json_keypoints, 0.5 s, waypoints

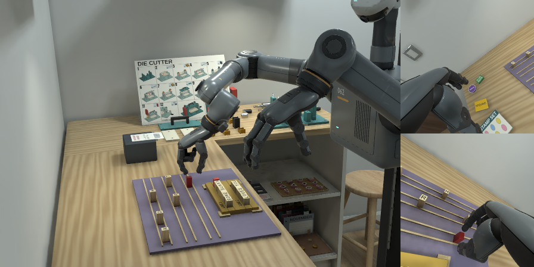R 556 -180 888, 0 1 -100, 94 -34 0, 12, tips 17 26 123, 25 66 125, 6 44 74, -13 40 66. L 505 336 1110, 0 0 -100, -100 0 0, 96, tips 17 13 122, 29 -106 123, 6 -107 125, -18 -107 121. Camera 875 1169 1449, -24 -92 -31, -96 26 -4
{"right": {"points": [556.2, -181.1, 1008.3, 541.4, -174.9, 888.3, 571.4, -185.8, 888.3], "thumb": [16.9, 26.4, 123.4], "index": [25.3, 66.2, 124.8], "middle": [5.6, 43.5, 73.9], "ring": [-13.1, 40.3, 65.9]}, "left": {"points": [505.4, 336.0, 1230.3, 447.2, 336.0, 1110.4, 563.2, 336.0, 1110.2], "thumb": [16.9, 12.7, 121.9], "index": [29.1, -106.0, 123.5], "middle": [5.6, -106.9, 124.6], "ring": [-18.0, -107.0, 121.0]}}

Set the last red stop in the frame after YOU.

{"right": {"points": [565.8, -187.8, 1007.2, 551.5, -181.7, 887.1, 581.7, -192.6, 887.3], "thumb": [17.0, 26.0, 123.4], "index": [25.5, 66.5, 124.8], "middle": [5.6, 43.6, 74.3], "ring": [-13.2, 40.4, 66.0]}, "left": {"points": [504.1, 336.8, 1231.1, 446.0, 336.8, 1111.2, 562.0, 336.8, 1111.1]}}
